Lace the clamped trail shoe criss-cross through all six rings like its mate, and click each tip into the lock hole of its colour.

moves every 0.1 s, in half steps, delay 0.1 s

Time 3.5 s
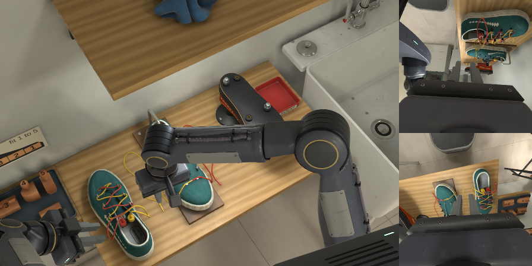C559 R479776377497600499410497457016e556695367 L444776355562571534452500587022e451690286

B537463510
B530469509
B522478506
B510489503
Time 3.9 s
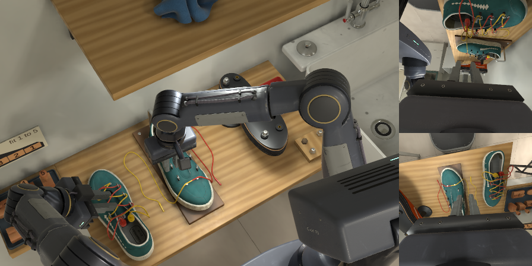C559 R483776397497600498411497454016e559695389 L449776374561571536449500586022e457690304

hold
hold
R500498497
hold
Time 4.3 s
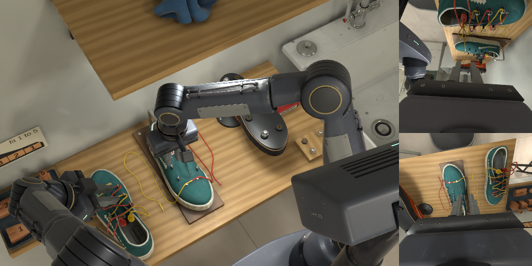C559 R483776399497600499411497454016e560694392 L449776376560571537449500586022e459690307

hold
hold
hold
R496516498
